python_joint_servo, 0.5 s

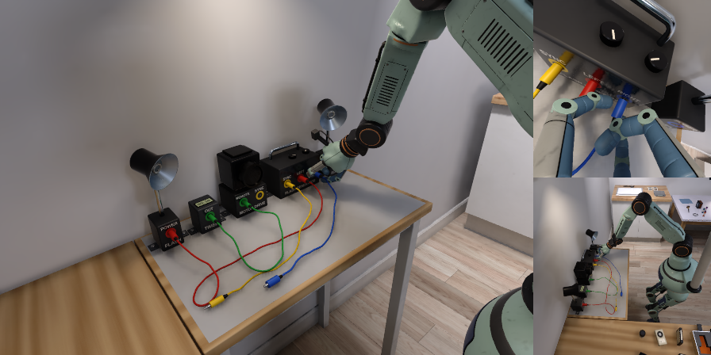R joints 19 40 110 -42 -26 119, 597 -139 52, 70 5 -71, 2 -100 -5, 33, tips 0 -23 140, -18 -11 95, -26 15 150. Torso joints 279. Base. Camera -32 488 494, 73 -51 -46, -60 -80 -6
arm.servo_j([0.324, 0.690, 1.920, -0.741, -0.458, 2.077])
arm.gripper.move(0.033)
arm.move_thumb(0.000, -0.023, 0.140)
arm.move_index(-0.018, -0.011, 0.095)
arm.move_middle(-0.026, 0.015, 0.150)
torso.move(0.279)
base.move(0.000, 0.000, 0.000)

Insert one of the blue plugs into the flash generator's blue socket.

arm.servo_j([0.333, 0.696, 1.984, -0.614, -0.595, 1.866])
arm.gripper.move(0.029)
arm.move_thumb(0.000, -0.021, 0.140)
arm.move_middle(-0.023, 0.013, 0.147)
